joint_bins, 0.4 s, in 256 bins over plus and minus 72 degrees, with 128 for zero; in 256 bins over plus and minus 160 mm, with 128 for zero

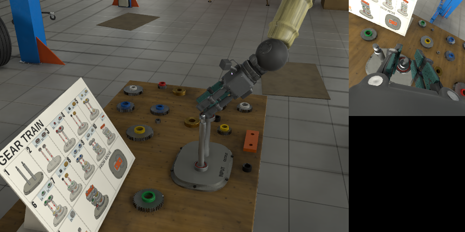R joints 151 15 26 124 -117 -36 -62, 755 -116 188, 73 -6 -68, -9 -100 -1, 33. Torso joints 511. Base. Camera 885 859 688, -3 -88 -48, -100 3 1

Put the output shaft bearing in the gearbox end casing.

117 130 129 129 113 121 139 75 128 128 128 128
